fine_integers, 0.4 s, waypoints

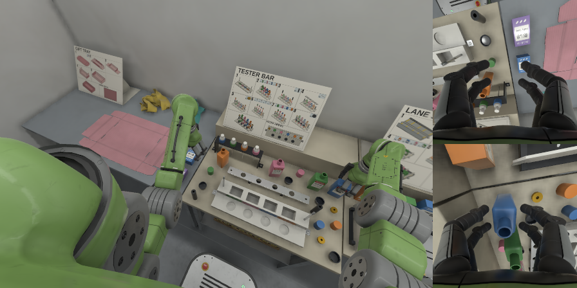R 640 -349 96, 0 0 -100, -99 14 0, 53, tips 18 -35 147, 18 35 147, -18 35 147, -18 -35 147. L 472 305 199, 0 0 -100, 22 97 0, 53, tips 18 35 146, 18 -35 147, -18 -35 147, -18 35 147. Base. Camera 103 30 844, 55 24 -80, 40 -92 0
64028,-34858,9587,20590,-23683,-12,5321,1842,-3465,14688,1842,3456,14659,-1842,3453,14658,-1842,-3479,14660,47150,30471,19907,-3552,-31206,-21,5337,1842,3486,14637,1842,-3451,14657,-1842,-3451,14657,-1842,3450,14657,0,0,0

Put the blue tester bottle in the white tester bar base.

64087,-34679,9600,20592,-23683,-10,1997,1842,-1749,14344,1842,1437,14216,-1842,1413,14214,-1842,-1440,14216,53599,24335,17396,-4936,-31038,-66,5323,1842,3442,14646,1842,-3486,14661,-1842,-3487,14661,-1842,3484,14661,1,-3,1
